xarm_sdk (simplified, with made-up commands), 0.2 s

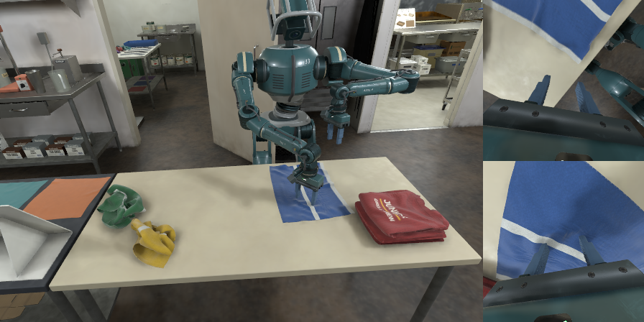R 555 -11 813, 1 0 -100, -70 -71 0, 59. L 327 160 949, 8 1 -100, -94 -34 -8, 50. Base. Camera 1378 -263 1524, -85 1 -53, 4 100 -5
right.set_servo_cartesian([555.5, -11.4, 813.4, -179.9, -0.4, -44.4])
right.set_gripper_position(458)
left.set_servo_cartesian([327.0, 160.4, 949.2, -175.3, -1.3, -70.0])
left.set_gripper_position(387)
base.move(0.0, 0.0, 0.0)

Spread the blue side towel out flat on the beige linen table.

right.set_servo_cartesian([556.7, -11.5, 813.4, -179.7, -0.4, -44.4])
left.set_servo_cartesian([327.3, 160.3, 949.0, -175.3, -1.3, -70.0])
base.move(0.1, 0.0, 0.0)
